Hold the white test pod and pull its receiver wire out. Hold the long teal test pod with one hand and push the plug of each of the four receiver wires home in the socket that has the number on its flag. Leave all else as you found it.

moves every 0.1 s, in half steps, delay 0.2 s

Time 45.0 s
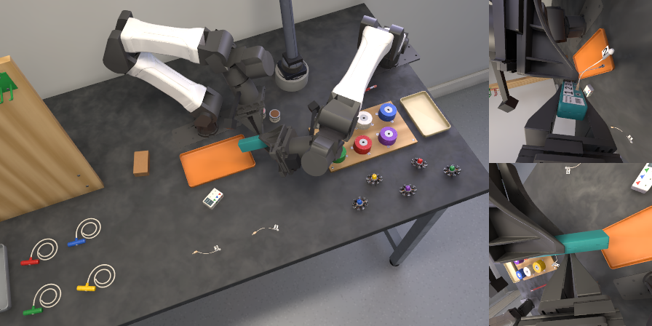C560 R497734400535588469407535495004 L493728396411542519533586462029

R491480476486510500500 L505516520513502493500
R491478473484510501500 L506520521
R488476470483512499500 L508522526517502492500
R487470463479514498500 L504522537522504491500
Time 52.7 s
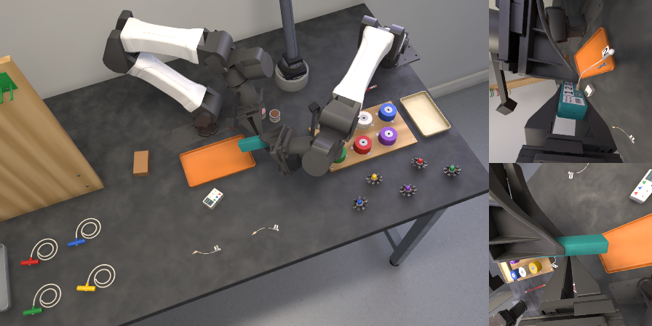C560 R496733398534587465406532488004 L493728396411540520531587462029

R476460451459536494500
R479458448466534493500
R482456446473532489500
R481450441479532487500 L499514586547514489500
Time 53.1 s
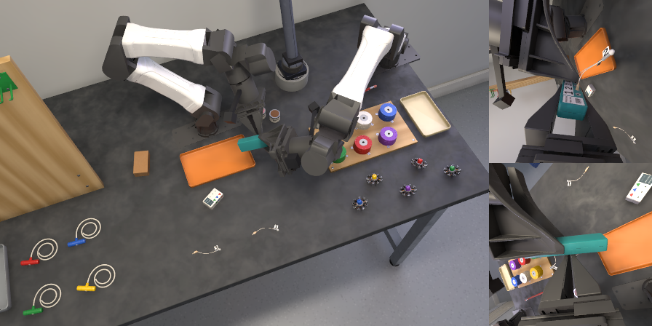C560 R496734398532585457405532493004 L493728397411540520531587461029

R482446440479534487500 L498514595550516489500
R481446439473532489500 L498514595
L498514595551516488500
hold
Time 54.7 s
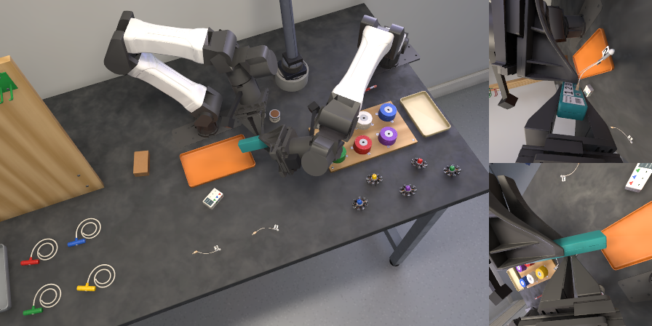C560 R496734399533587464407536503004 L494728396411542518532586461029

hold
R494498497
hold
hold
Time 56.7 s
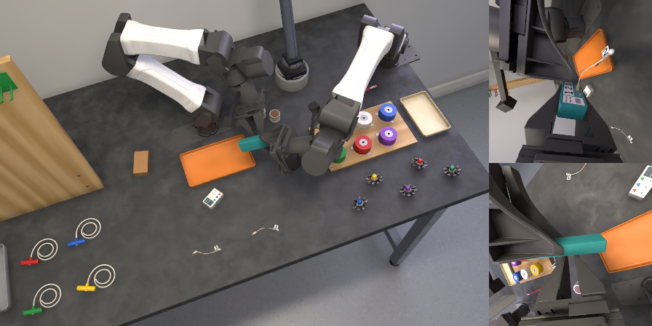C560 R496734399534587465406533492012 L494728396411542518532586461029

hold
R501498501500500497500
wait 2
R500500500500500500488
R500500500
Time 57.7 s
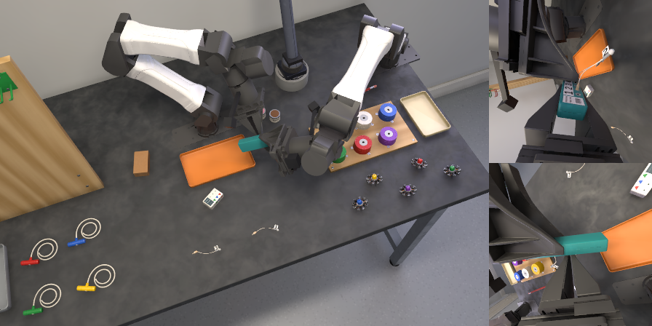C560 R496735399535587466406535493004 L494728396411542518532586461029

hold
hold
hold
R496492490494506500500 L497498520508504500500
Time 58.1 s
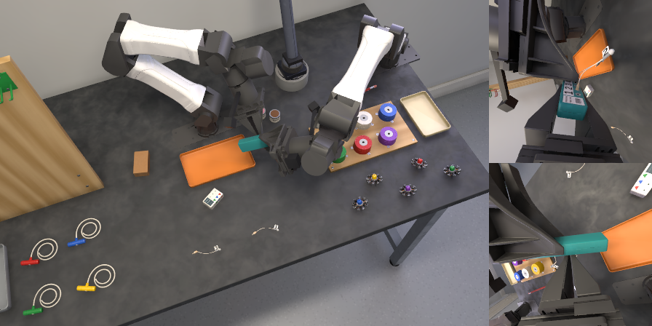C560 R496735399535587466406535493004 L494728396411542518532586461029

R494484479487510498500 L496502537517506498500
R490472466480514497500 L498508551527510497500
R490464457473516495500 L498512568534512493500
R486456447468522495500 L499514583543514490500
R484448439462524495500 L497518593550516489500
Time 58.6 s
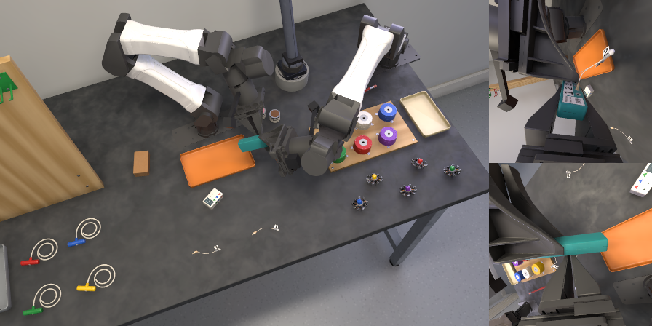C560 R496734399535587465407535493004 L493728396411541519532587462029

R482446437462526495500 L497518596550516489500
hold
R482446437
hold
hold
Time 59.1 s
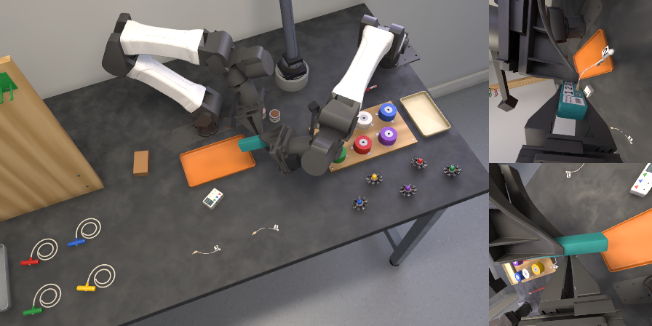C560 R496734399535587465407536494004 L493728397411541520532587462029

R485456446466520496500 L499516581543514490500
R487466457473516498500 L499512564534512493500
R490476469482512498500 L500508547526508495500
R492484480489508500500 L499502531517506498500
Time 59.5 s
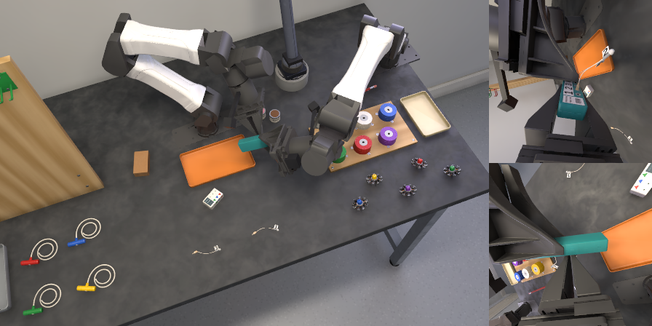C560 R496734399535587465407535493004 L493729397411541519532587462029

R493492490494504500500 L501500518510504499500
R494498497499502501510 L501496507503502500500
R496500498499502501508 L501496504
L500496506503502500500
hold
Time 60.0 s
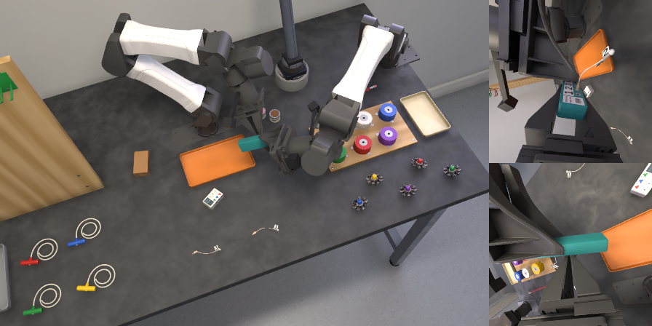C560 R496735399535587466407535493013 L494728396411541518532586461029

R496496498
R494486508499500501500
R490476518
R479458522500502500500
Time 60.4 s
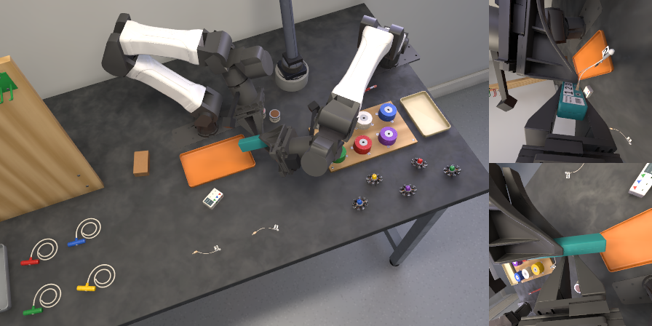C560 R496734399535587466406535493012 L494729396411542519533587462029

R467454514504510502500 L498492504497502503500
R449464496511524500500 L496492507483506499500
R434478479519536496500 L494492508463508496500
R426492474521542494500 L493488510446512493500
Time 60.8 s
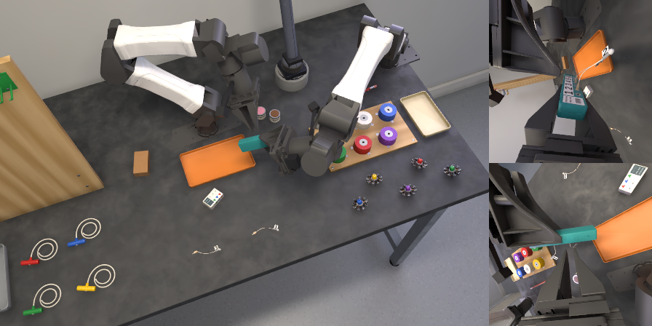C560 R491728403533588467406533497012 L493729396411542519532586461029

R424492478522546488500 L495480510435514492500
R433490484520546484500 L496474504430516492500
R438486487518548481500 L500476500428516491500
R445480483515554478500 L502480493428516488500
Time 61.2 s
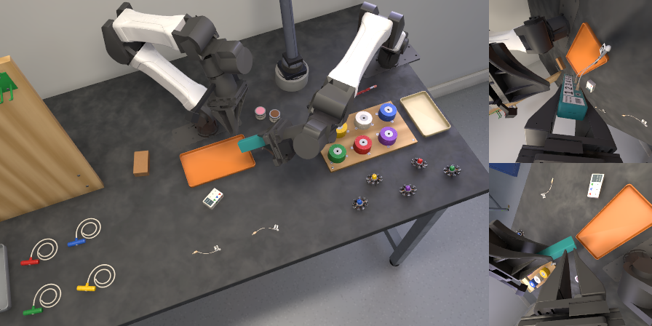C560 R478726398528591470411536527012 L493729398415552510533566433029

R448474477514558476500 L503484489428516485500
R447468467512560475500 L503484486427516483500
R445464456512560478500 L503482483428518482500
R437466436513560479500 L505480482429518479500
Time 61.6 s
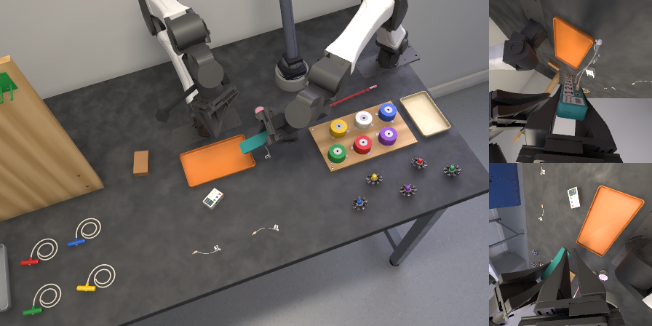C560 R467722394530590468433543560012 L494727396421561493529527408029

R430472420516556485500 L506478478430516478500
R424490407522552488500 L508480476430514475500
R431508400524544494509 L508482473432514474500
R444530396528538498500 L509482475433512472500
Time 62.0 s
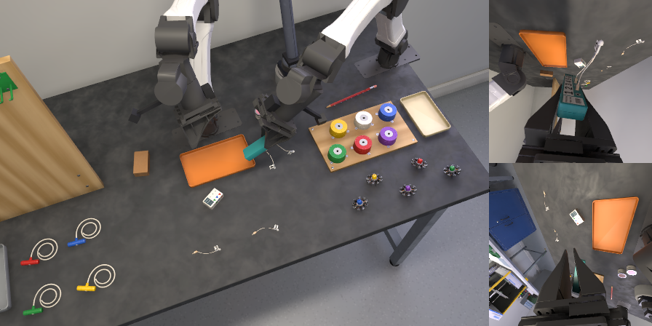C560 R455717382527590466467542584012 L495727393429565473519481404029

R455546391531534501500 L512480475433512470500
R472560394530528505500 L513478479435510465500
R492570401528522509500 L512478481436508464500
R512582407526518514500 L515480486436506461500
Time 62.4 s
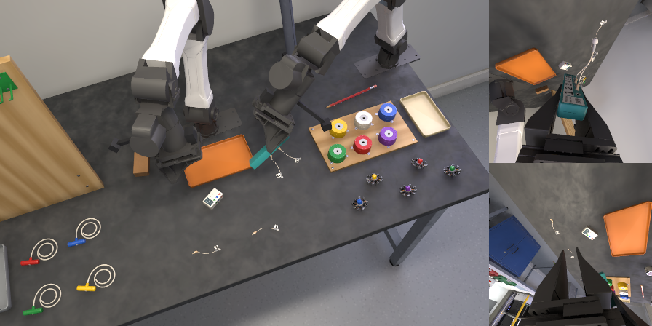C560 R445723363522595477489526596021 L498726389440563452503441419029

R523590413525514515500 L519482491438504460500
R534596422522512518500 L524486497441502457500
R536598430519510518500 L525488504442498456500
R534594446515508516500 L531492512445494453500
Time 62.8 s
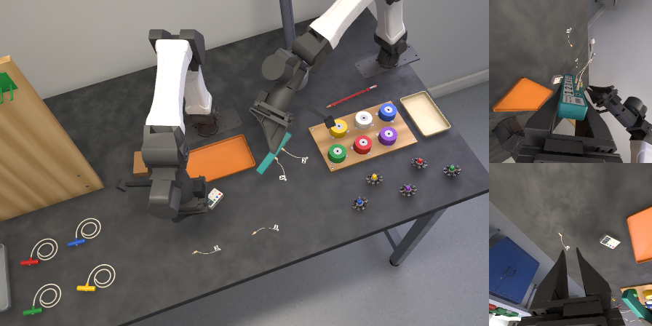C560 R447738346512599491498509600021 L501726386454555430480417447029

R527588461511506512500 L533492521446492452500
R516572479507504507500 L535494525455490455500
R509556489 L530494526463488463500
R503534497501502501500 L519496518477492478500
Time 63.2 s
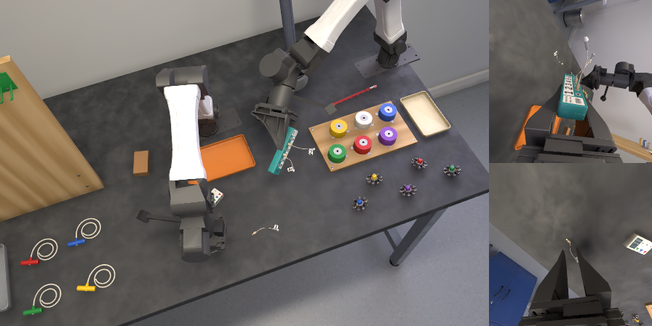C560 R452755337503600500503500600021 L507727389472541413453415474029

R501520501
L501498501
hold
hold
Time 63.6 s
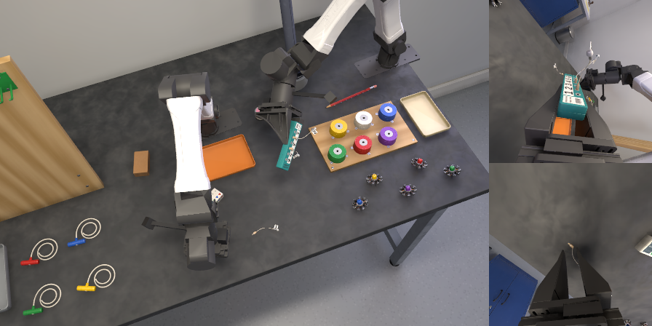C560 R453760336502600500504500600021 L511726392481533408443419483029

hold
hold
hold
hold
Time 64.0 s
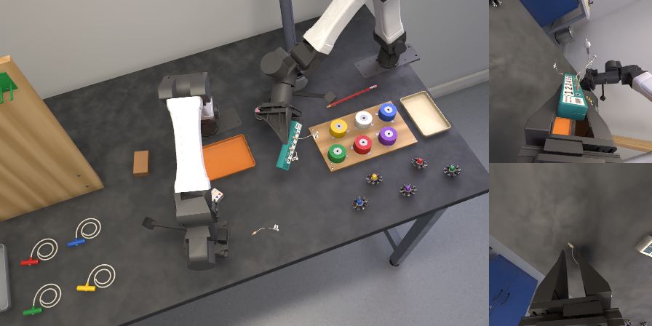C560 R453759336502600500504500600021 L511726392481533408443419483029

hold
hold
hold
R503516503501498501500
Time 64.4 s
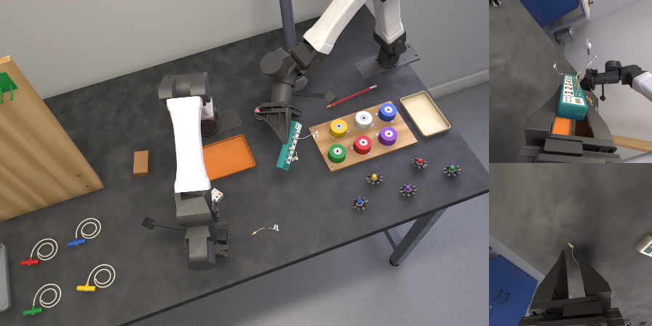C560 R453759336502600500504500600021 L511726392481533408443419483029

R504524504500496503500
R504528504501496501500
R503526506501496501500
R503520506
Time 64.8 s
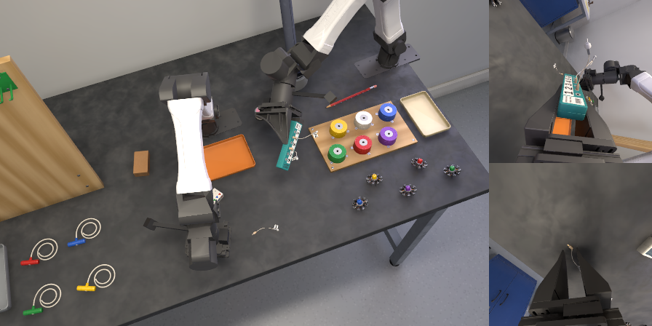C560 R453762336502600500502500600021 L511726392481533408443419483029

R504516507503498500500
R504514507
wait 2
R501508504
R501504504501500499495
hold
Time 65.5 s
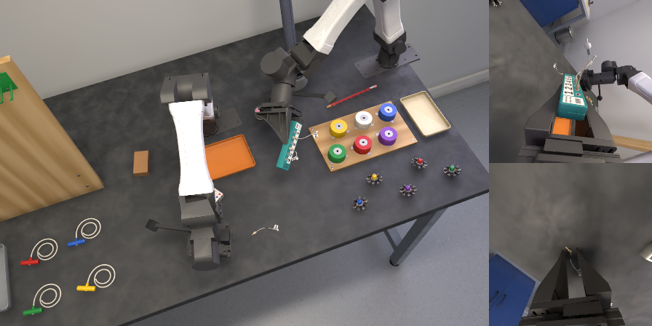C560 R453764337501600500502500600021 L511726392481533408443419483029

R504504502500498500495
hold
hold
R503508503501500499500
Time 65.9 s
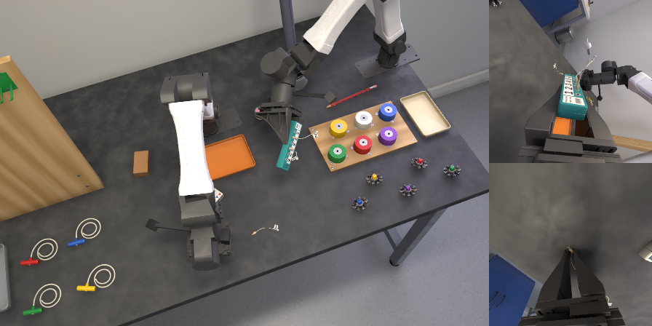C560 R454764337501600500501500600011 L511726392481533408443419483029

R504510504503500497497
R503510506503500497497
R506510503501498499497
hold
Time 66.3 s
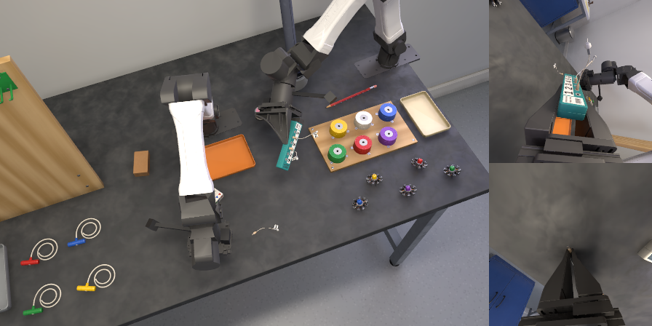C560 R453764337501600501502499600006 L511726392481533408443419483029

R503512503501500499503
R503512503503500497497
R503510503
hold
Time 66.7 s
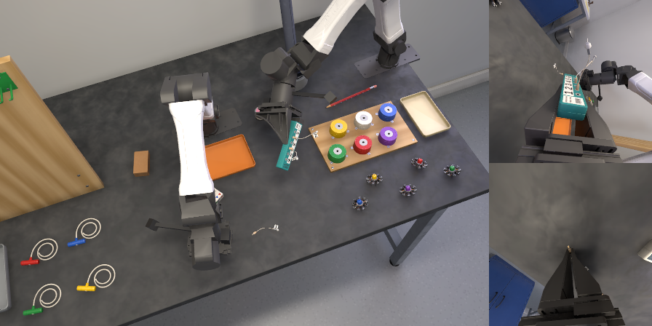C560 R453764337501600501501499600005 L511726392481533408443419483029

R506510500501498499504
hold
hold
hold
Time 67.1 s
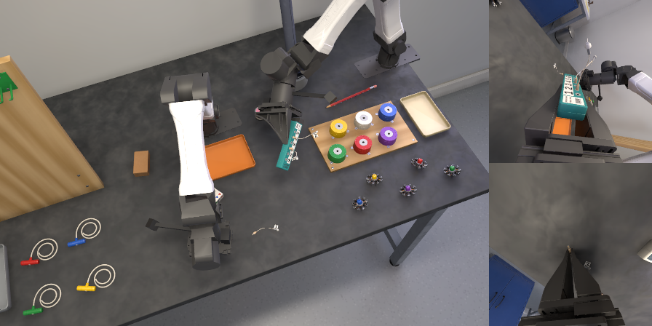C560 R454764337501600501501499600004 L511726392481533408443419483029

hold
hold
hold
hold
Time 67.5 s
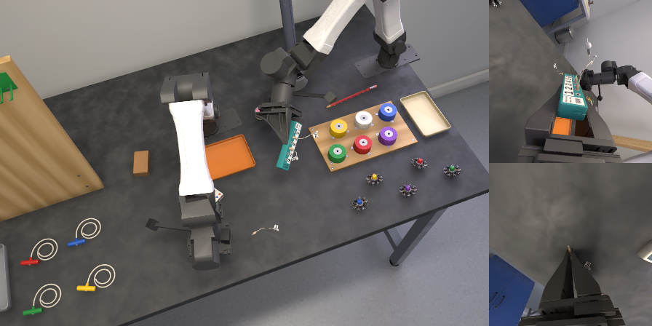C560 R454764337501600501501499600004 L511726392481533408443419483029

hold
hold
hold
hold
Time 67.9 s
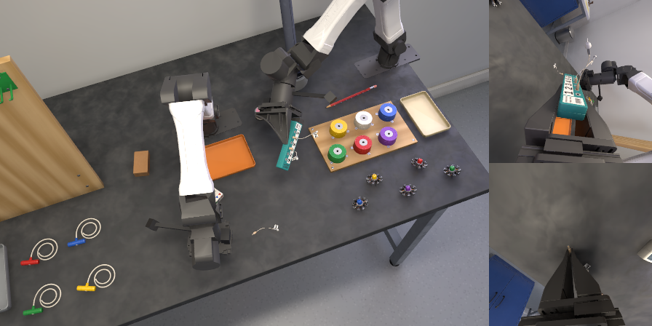C560 R454764337501600501501499600004 L511726392481533408443419483029

hold
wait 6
R504508502
R504492502
R504474502501500499500
